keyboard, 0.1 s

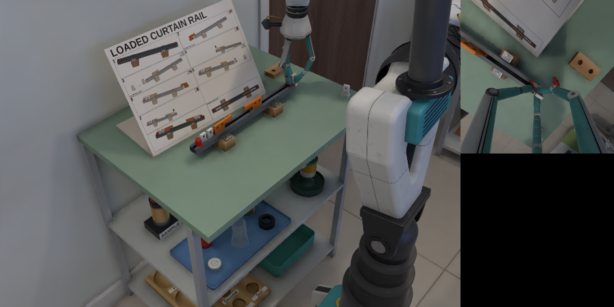R 152 799 1243, -1 100 1, 62 0 78, 12, tips 0 -19 199, 8 5 200, -8 4 200. Camera 864, -3 66 75, 100 4 0

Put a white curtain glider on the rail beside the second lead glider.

> a9 s9 x12
